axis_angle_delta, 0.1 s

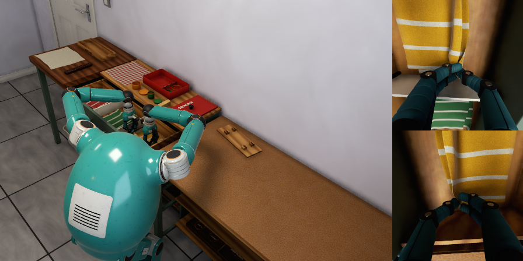R 463 109 775, 3 2 -100, 92 -40 2, 0, tips 0 -5 146, 12 10 148, -12 11 146. L 516 270 776, 0 -4 -100, -93 37 -1, 0, tips 0 5 145, 12 0 144, -12 -8 147. Base. Camera -880 -695 2082, 74 29 -61, 40 -92 5

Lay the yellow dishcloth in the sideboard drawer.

right position: -1.4 0.6 -1.8; rotation: 0.53 0.77 0.35 0.1; thumb: 0.0 1.6 -0.9; index: 0.0 -1.4 -0.6; middle: 0.0 -1.0 -0.4
left position: -1.5 0.6 -1.7; rotation: -0.16 0.99 0.00 0.2; thumb: 0.0 -1.2 -0.6; index: 0.0 0.3 -0.2; middle: 0.0 1.3 -0.6
base: 0.0 0.0 0.0
